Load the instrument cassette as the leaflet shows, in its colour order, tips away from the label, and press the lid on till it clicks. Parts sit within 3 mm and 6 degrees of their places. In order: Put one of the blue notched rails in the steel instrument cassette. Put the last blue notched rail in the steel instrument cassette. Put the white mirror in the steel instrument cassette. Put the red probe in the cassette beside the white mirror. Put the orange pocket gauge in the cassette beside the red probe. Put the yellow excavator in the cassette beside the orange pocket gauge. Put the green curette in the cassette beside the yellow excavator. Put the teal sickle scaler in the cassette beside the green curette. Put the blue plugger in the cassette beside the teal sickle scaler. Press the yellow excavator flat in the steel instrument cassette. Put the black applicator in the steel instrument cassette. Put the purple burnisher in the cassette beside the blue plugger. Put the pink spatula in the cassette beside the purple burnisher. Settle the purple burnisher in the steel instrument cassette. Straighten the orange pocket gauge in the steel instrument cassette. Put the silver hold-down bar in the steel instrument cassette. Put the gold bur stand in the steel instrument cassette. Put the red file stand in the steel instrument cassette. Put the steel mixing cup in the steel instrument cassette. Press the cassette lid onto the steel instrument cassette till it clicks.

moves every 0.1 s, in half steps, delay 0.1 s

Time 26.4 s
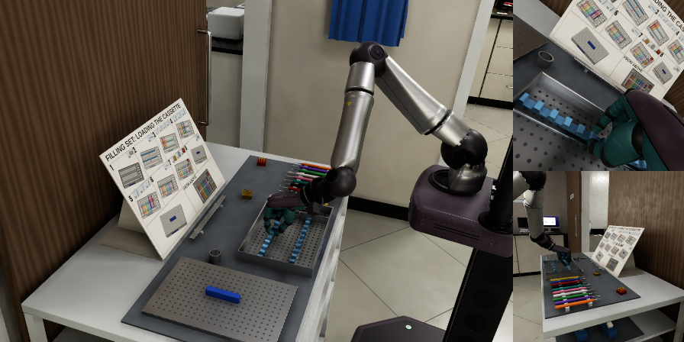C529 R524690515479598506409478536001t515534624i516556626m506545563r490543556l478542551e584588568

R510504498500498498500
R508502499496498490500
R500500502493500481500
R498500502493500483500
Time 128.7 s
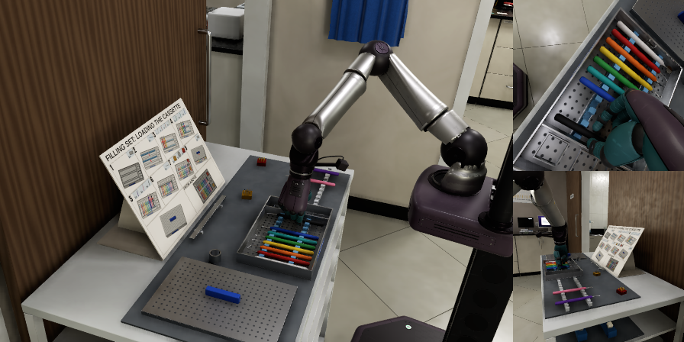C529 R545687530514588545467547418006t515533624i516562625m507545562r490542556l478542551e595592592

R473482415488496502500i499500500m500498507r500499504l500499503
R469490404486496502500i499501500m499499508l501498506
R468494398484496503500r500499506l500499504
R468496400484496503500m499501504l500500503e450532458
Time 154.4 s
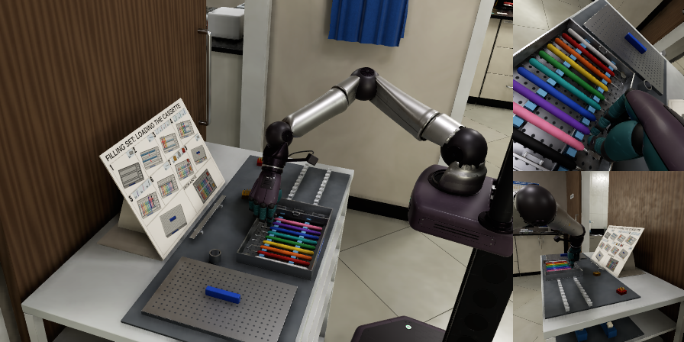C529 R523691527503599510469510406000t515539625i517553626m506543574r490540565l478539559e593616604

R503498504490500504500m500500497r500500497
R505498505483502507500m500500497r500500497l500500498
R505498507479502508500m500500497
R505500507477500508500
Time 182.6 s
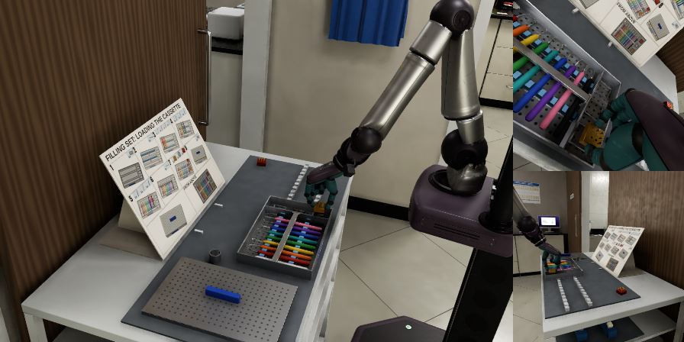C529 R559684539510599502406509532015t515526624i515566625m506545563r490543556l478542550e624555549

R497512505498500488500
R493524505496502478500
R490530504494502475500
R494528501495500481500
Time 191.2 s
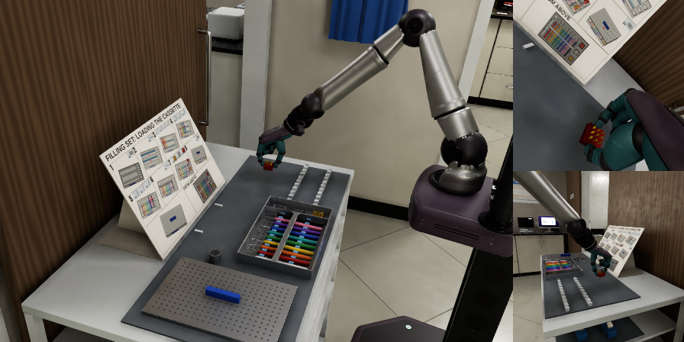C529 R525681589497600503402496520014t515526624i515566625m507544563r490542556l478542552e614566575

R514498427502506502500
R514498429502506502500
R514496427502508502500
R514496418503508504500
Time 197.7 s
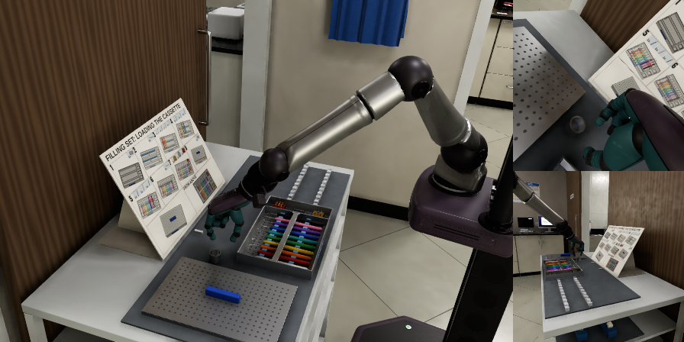C529 R490683494500600500400500508020t515522624i515572626m506543574r490541566l478539560e590584510

R494510487
hold
hold
hold
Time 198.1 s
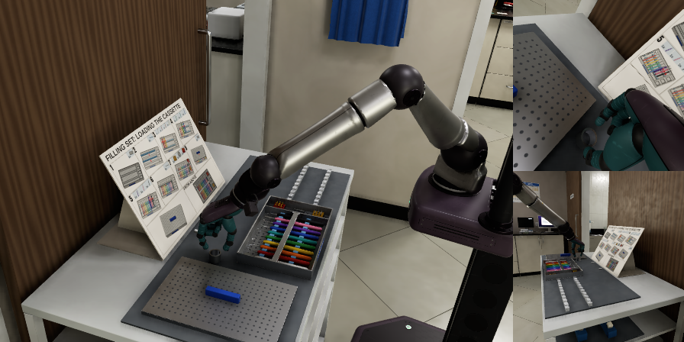C529 R488686491500600500400500507020t515522624i515572626m506543574r490541566l478539560e589586509

R502512502t500498500i500502499
R503524504500498502500
R503532504i500502500
R502528502
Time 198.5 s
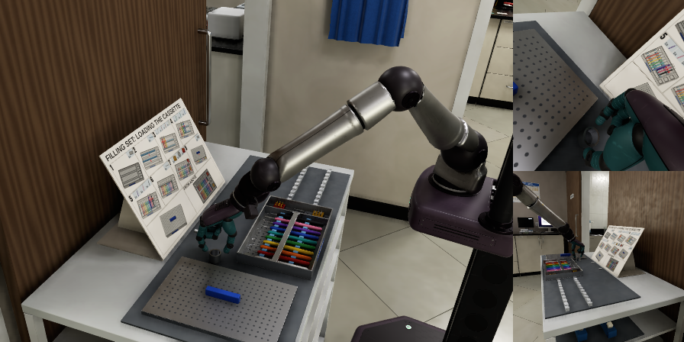C529 R488689491500600500400500506023t515520624i515574625m506543574r490541566l478539560e588587509

hold
R502508500
R502500500500500500500
hold
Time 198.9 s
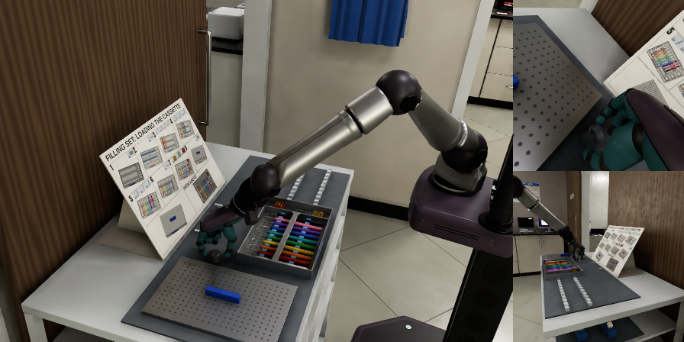C529 R488692491500600500400500506023t515520624i515574625m506543574r490541566l478539560e587589508

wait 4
R502496502
hold
hold
hold
Rt500505500i500495500
hold
Ri500494500
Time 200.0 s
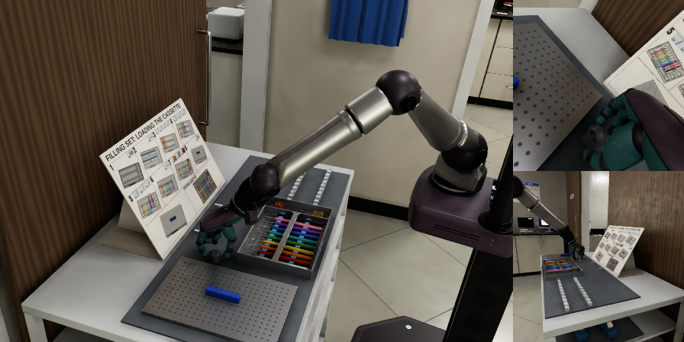C529 R488691491500600500400500506020t515522624i515572626m506543574r490541566l478539560e587588508

Rt500504500i500494500
Ri500494500
Rt500503500i500496500
Rt500502500i500496499
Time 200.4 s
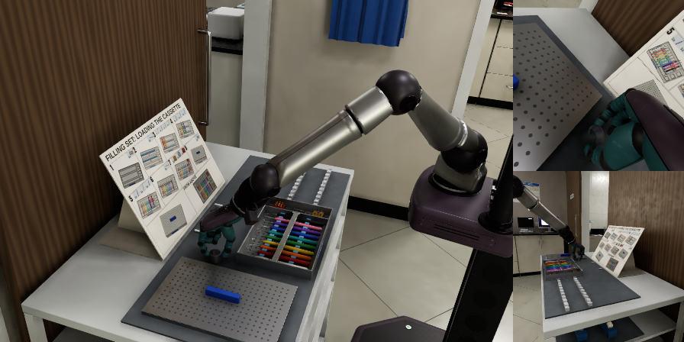C529 R488691491500600500400500506014t515526624i515567626m506543574r490541566l478539560e587588508

Rt501506499i501492498m500500498r500500498l501500498
R504494501t501509498i502489497m501500497r500500497
R504478501t501510497i501490497l501501497
R505456503t501511497i501489497m500500497r500500497
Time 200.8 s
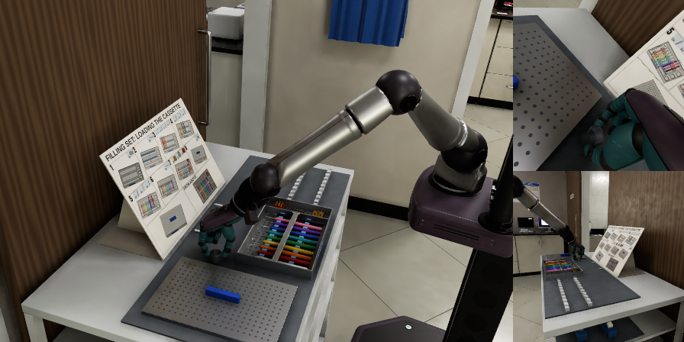C529 R488691491500600500400500506013t515526624i516566625m507543571r490541564l479539557e587588508

R517436515500502500500m500500497r500500497l501500497
R536432532502504500500m500500497l500500498
R563448556502508502500m500500497r500500497l500500498
R582472573502510502500t500510498m500500497l500500498
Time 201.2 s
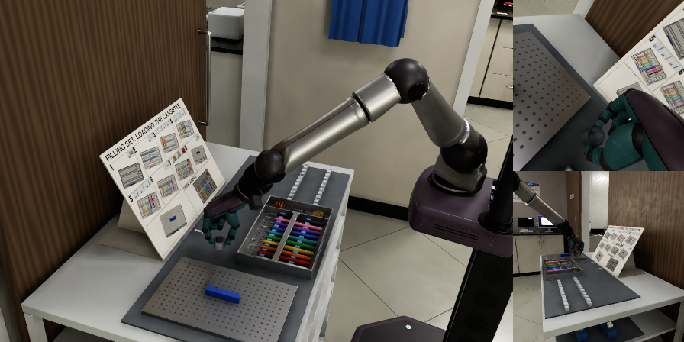C529 R493680496499600500400499508013t515527624i515566625m507543568r490540560l479540554e594580511

R596490587502512502500
R599496590504512501500m500500497r500501497l500501498
R601498592504514501500
R601498592504514501500
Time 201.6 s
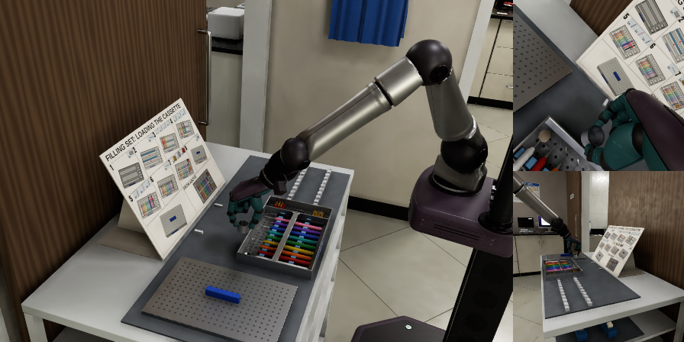C529 R509679511498600502401498515013t515526624i515566625m507543564r490541557l478540552e605570511

R601498592502514502500t501511498m500501499r500501499l500501499
R601498592502512502500
R601498592504512501500
R601500590504512501500m500501499r500501499
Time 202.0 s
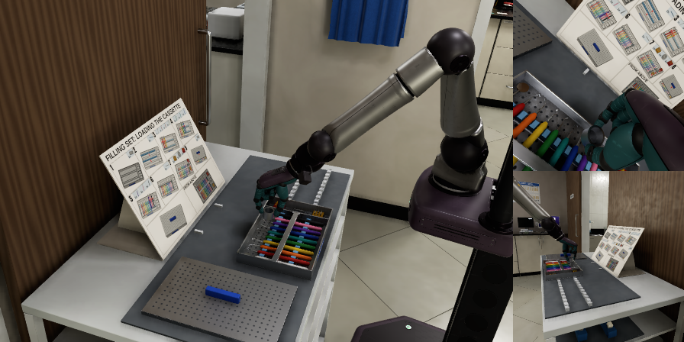C529 R526679527497600504403496523014t515526625i515566625m507544563r490542557l478541551e615564512

R601500588504514501500
R594502585502512502500
R575510568502510502500
R553520550502506500500
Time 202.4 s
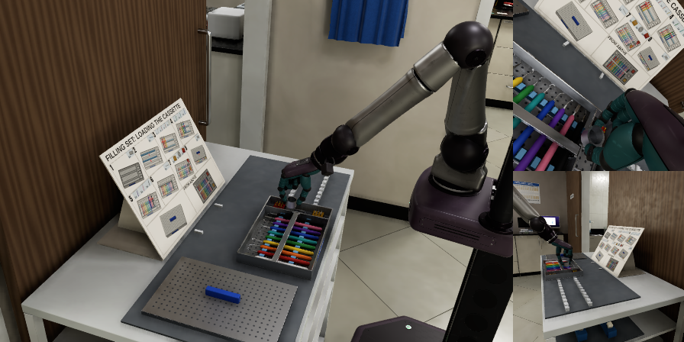C529 R541680541496600506405494530014t515526625i515566625m507545563r490543556l478541551e622561512

R529520525502504500500
R514512512
hold
hold
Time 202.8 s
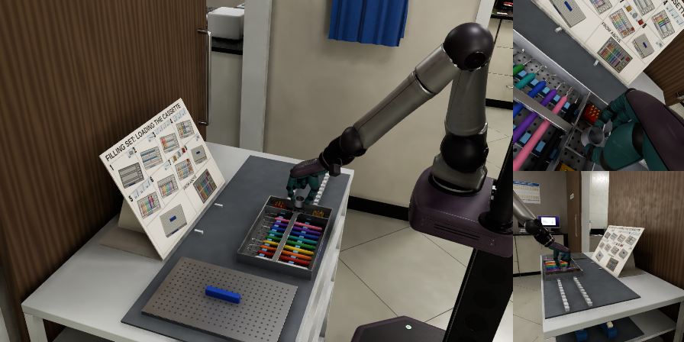C529 R545683544496600507405494531014t515526625i515566625m507545563r490543556l478541551e621562510

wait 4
R502500502
hold
hold
hold
R500512500
R498524500498500498500
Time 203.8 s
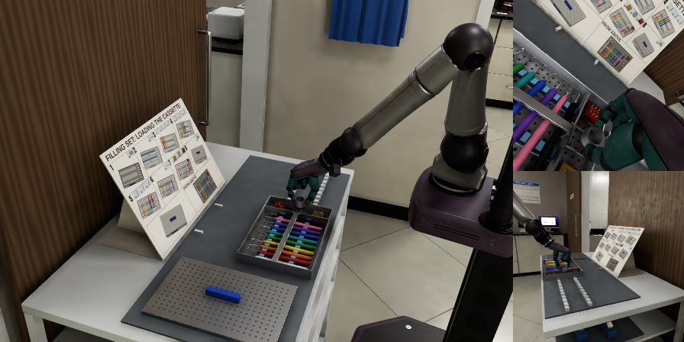C529 R545683544496600507405494531014t515526625i515566625m507545563r490543556l478541551e620563510

R498532500500500500500
R500530500502500502500e473530462
R502522500e483528458
R504512499e489520471
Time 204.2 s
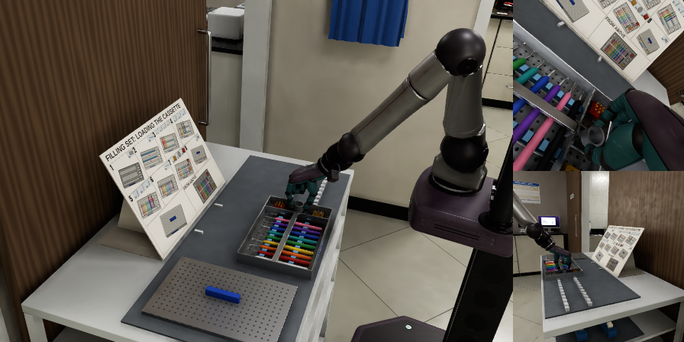C529 R544688544496600507405494531014t515526625i515566625m507545563r490543556l478541551e615567505

R504506497e497510484
R506502497e501502496
R504502497493500497500e495488529
R502502502486500492500e485474568
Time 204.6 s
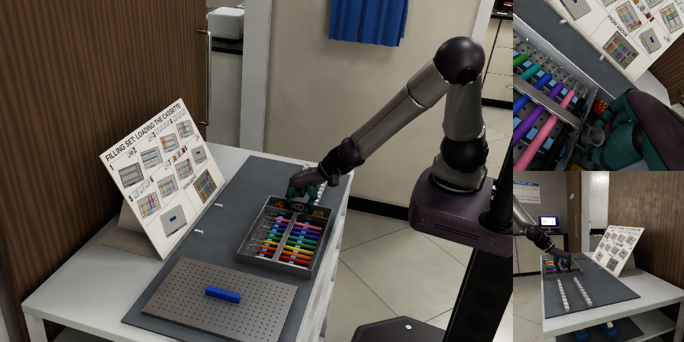C529 R545689543496600507405494531014t515526625i515566625m507545563r490543556l478541551e615568504

R499504508482500491500
R499502508483500493500
R499500506489500496500
hold
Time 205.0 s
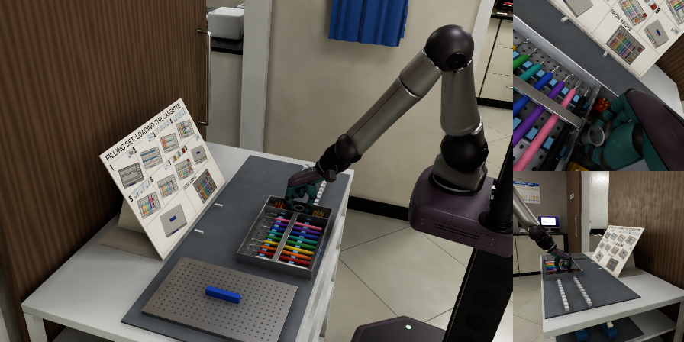C529 R544690544501600498405501532014t515527625i515566625m507545563r490543556l478541551e612563518

hold
hold
hold
Rt500508498i501492498
Rt500503499i500497499
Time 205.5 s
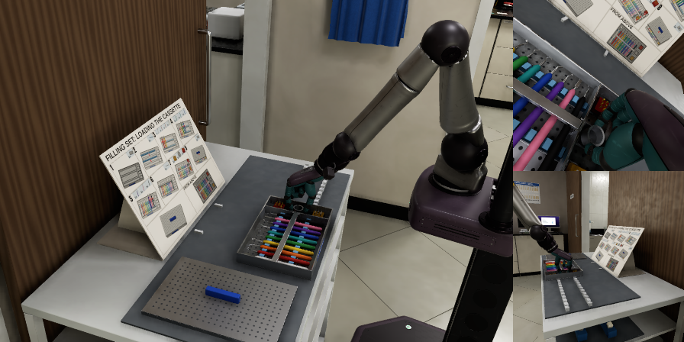C529 R544690544501600497405502531014t515526625i515566625m507545563r490543556l478541551e612563519

Rt500499500i500501500
Rt500497500i500503500
Rt500495500i500505500
Ri500505500m500499505r500500503l500500503
Rt500498500i500503500m500499506r500499504l500499503
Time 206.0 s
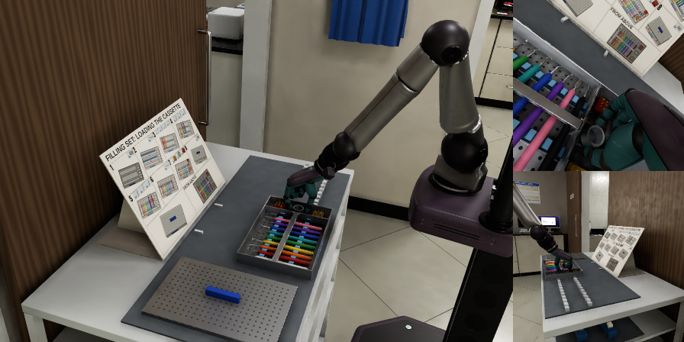C529 R544690544501600497405502531021t515522625i515571625m507545564r490543556l478541552e612563519

Rm500500506r500498507l501498506
Rm500500506r500499504l500499503
Rm500500505r499501503l500500503
Rm500500502r500500502l500500502
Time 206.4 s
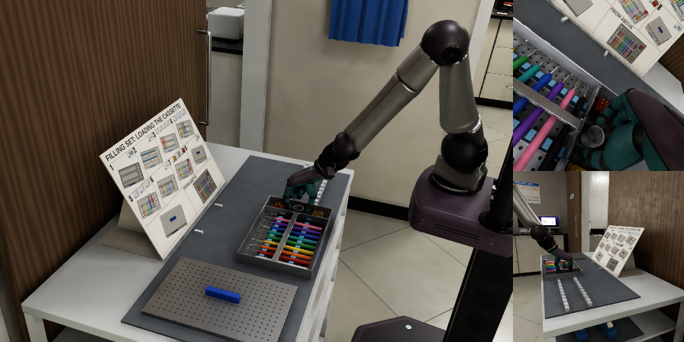C529 R544690544501600497405502531022t515521625i515572625m507544572r490541563l478540557e612563519

R502486502m499500502r500500502
R502470502
R502454502m500500502r500499501l501500501
R502448502m500500501r500499501
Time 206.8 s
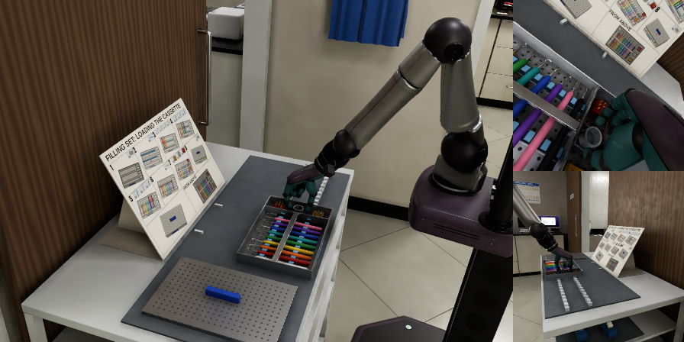C529 R544686544501600497405502531022t515521625i515573625m506544574r490541565l478540558e615560522

R502460500r500499501
Ri500499500l500499501
Rr500500501
hold
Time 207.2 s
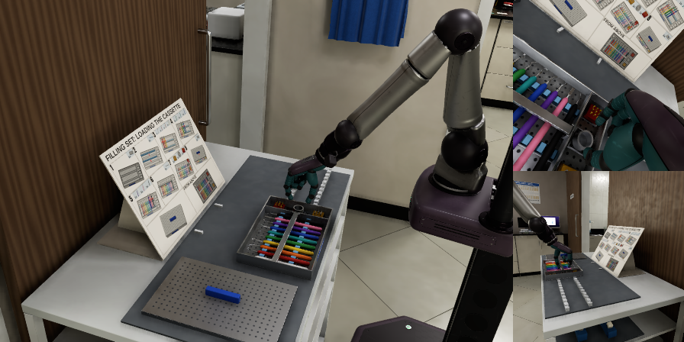C529 R544682544501600497405502531022t515521625i515572625m506544574r490540566l479539560e620558525

R502498502
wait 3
Rt500497500i500505501m500500504
Rt500487502i502514502m499505523
Rt500476501i505525501m498528544
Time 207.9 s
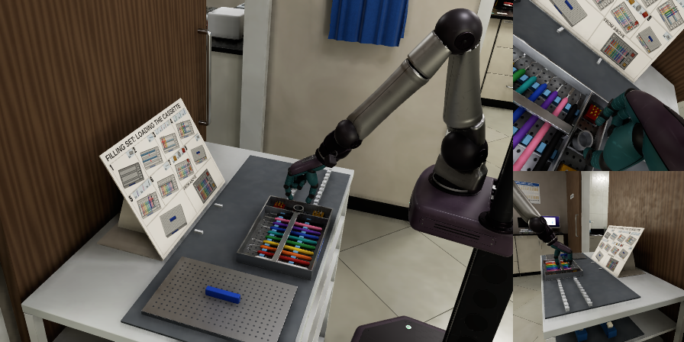C529 R544682544501600497405502531024t515520625i515575626m506543577r490540566l479539560e620558525

Rt500473499i505524499m498552545
Rt500479497i506519497m501551526
Ri505509497m502536507
Rm502518500
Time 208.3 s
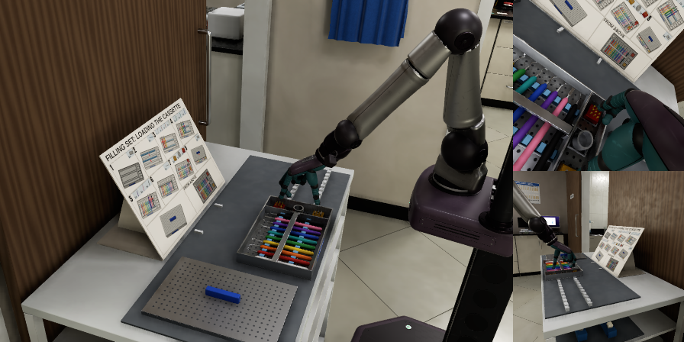C529 R544682544501600497405502531093t515491624i522603625m505594626r490540566l479539560e620558525

hold
hold
hold
R493500485500492500500t500516502i500491500m500488500
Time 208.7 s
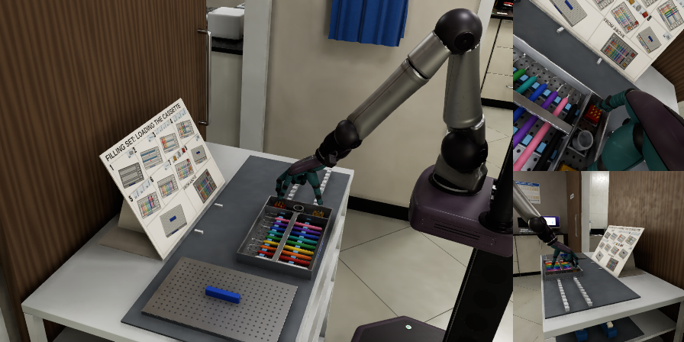C529 R544682544501600497405502531096t515488623i524601626m506607626r490540566l479539560e620558525

R482500467500482500500
R470498442500472500500t500514500i500492499m500489499
R461498428500464502500t500509499i500492499m500489499
R457498418500458502500t500510500i500490500m500488500
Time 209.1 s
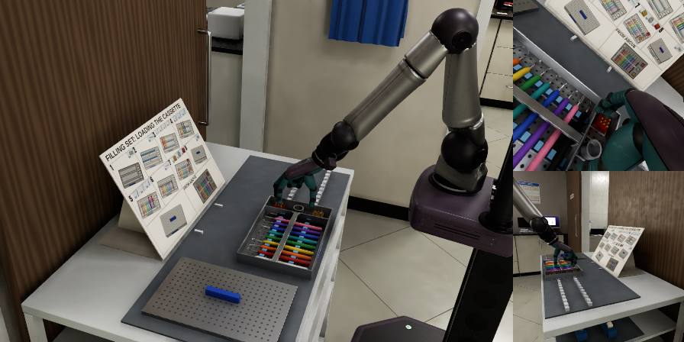C529 R540682536502600498402502518071t515506624i524590625m506592625r490540566l479539560e618558528

R455498415498456502500t500514500i500488500m500488500
R453498415498456502500t500512500i500488500m500488500
R453498415498456500500t500510500i500488500m500488500
R453498415500456500500t501500500i500497500m500495500
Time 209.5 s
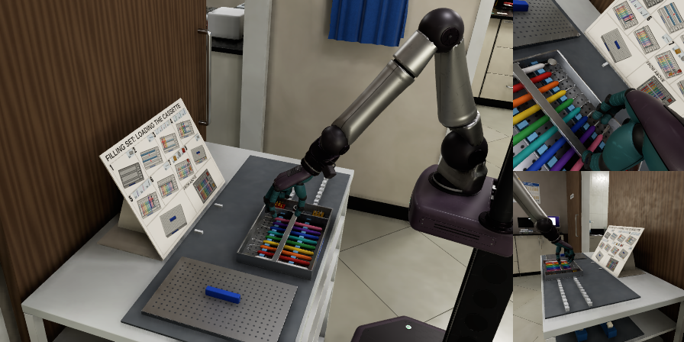C529 R532682521502600498400502492041t515520624i524575626m506576625r490540566l479539560e611560535

R453496415500456502500t500503500i500498500r500500499l500501499
R454498413498456502500i500496500m500496500r499500500l500501500
R454498413498456502500t500504500r499500500
R455498415498456502500t500503500r500500501
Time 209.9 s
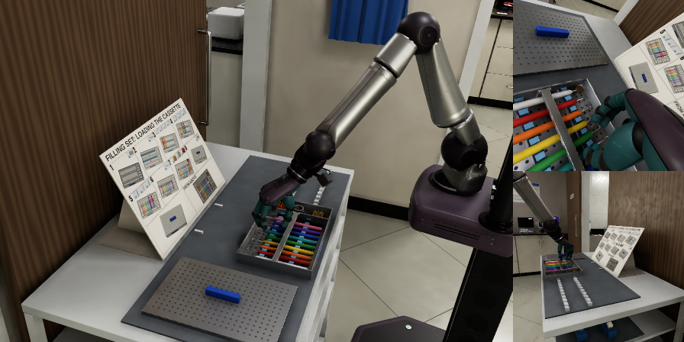C529 R523682506502600499406502466033t515522624i524570626m506571625r490540566l478540560e601566546

R453496415498456502500t500505499i500498499r501500500l501500500
R455496415498458502500t499500500i500499500
R453496415498458502500t499500500i500501500
R455498415498458502500t500499500i500501500
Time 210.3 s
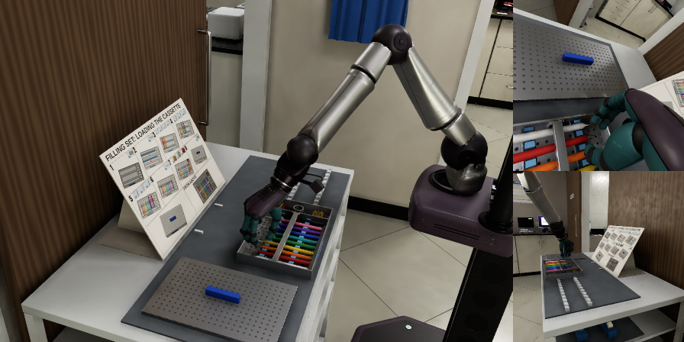C529 R515682491501600500418501443030t515525624i524569625m506570625r491540566l479540560e590576555

R455498415498456502500
R455498416500456502500e426606517
R453498415500456502500e429610500
R453498415500456500500
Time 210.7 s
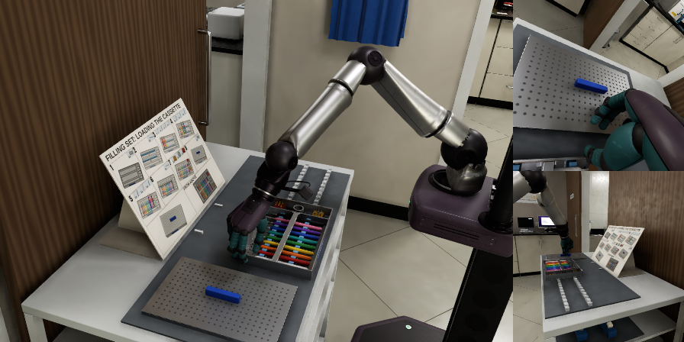C529 R507682476501600500435501424030t515525624i524569625m506570625r491540566l479540560e577593558

R453498415498456500500
R455498415498456502500
R457500418498458502500
R466510433500466502500
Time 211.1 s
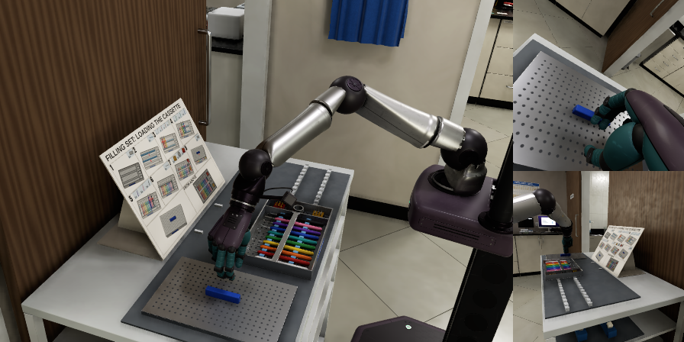C529 R498682462501600500457500410030t515525624i524569625m506570625r491540566l479540560e568611549

R478520453500476502500
R490520475500486502500
R496510490
hold
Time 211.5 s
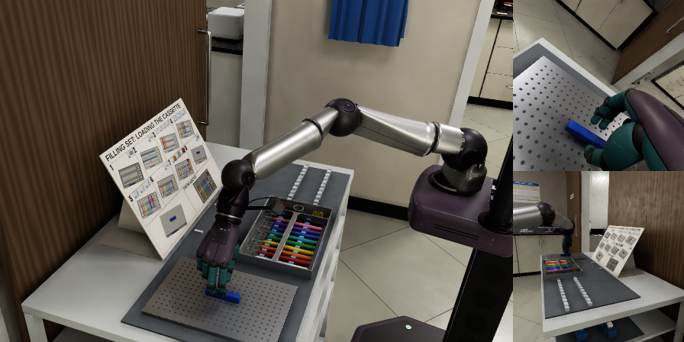C529 R495685455500600500468500405030t515525624i524569625m506570625r491540566l479540560e565619541

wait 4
R504496501
hold
hold
hold
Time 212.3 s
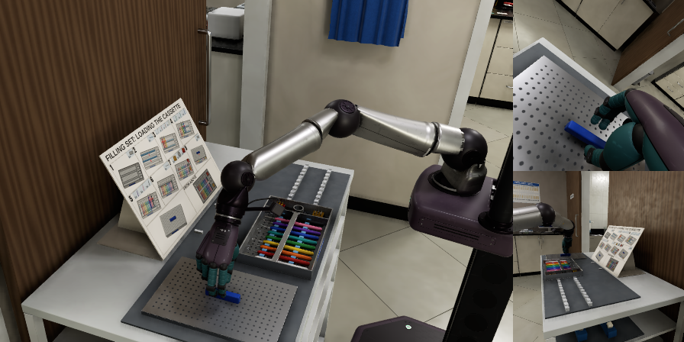C529 R495685455500600500468500405030t515525624i524569625m506570625r491540566l479540560e565619541

R502508500
R502520500498500500500
R502528500
R502526502
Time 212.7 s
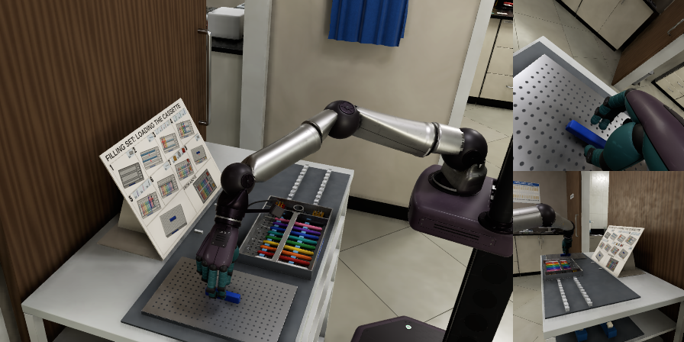C529 R495687455500600500468500405030t515525624i524569625m506570625r491540566l479540560e565620541

R504518501500500500500
hold
hold
hold
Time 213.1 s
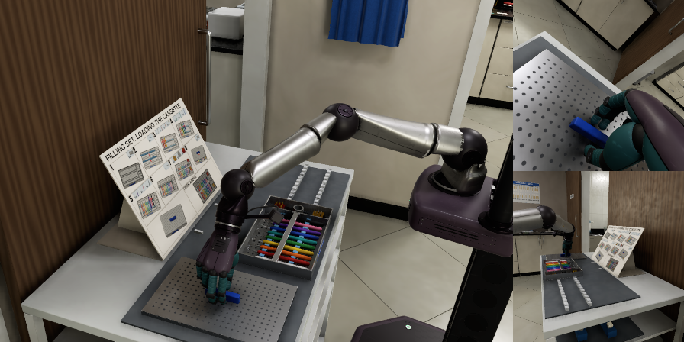C529 R495690455500600500468500405030t515525624i524569625m506570625r491540566l479540560e565622542

Rt500504500i500496500m500495500
hold
Ri500496500m500495500
Rt500503500i500496500m500495500
Rt500503500i500496500m500495500
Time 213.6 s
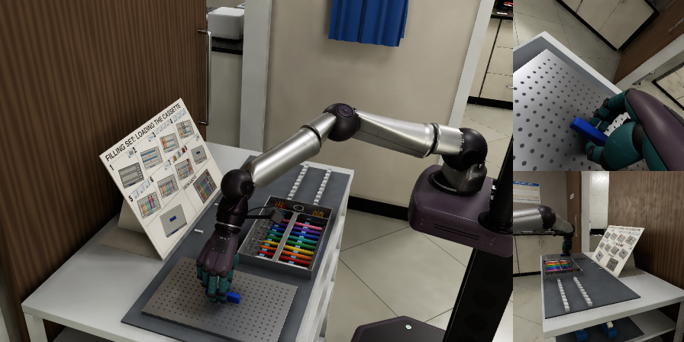C529 R495690455500600500468500405021t515529624i524565625m506564625r491540566l479540560e565622542

Rt500503500i500496500m500495500
Rt500503500i500496500m500498500
Rt500503500i500496500m500500499
Rt500503500i500501500m500501499
